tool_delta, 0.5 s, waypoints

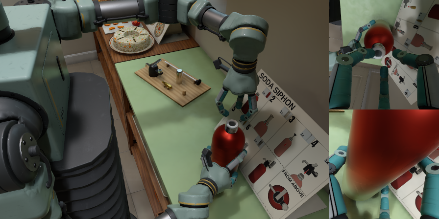R 209 750 553, 57 24 78, 81 0 -59, 109, tips 0 -77 146, 47 30 148, -47 29 148. L 204 564 588, 5 100 -2, 42 0 91, 38, tips 0 27 146, 24 -14 146, -23 -13 147. Base. Camera 850, 0 69 73, 100 0 0

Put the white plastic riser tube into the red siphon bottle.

R501500500500501500484t499521504i502485500m502485499 L509617476465466555486t500494499i492505497m508504498 B500500500
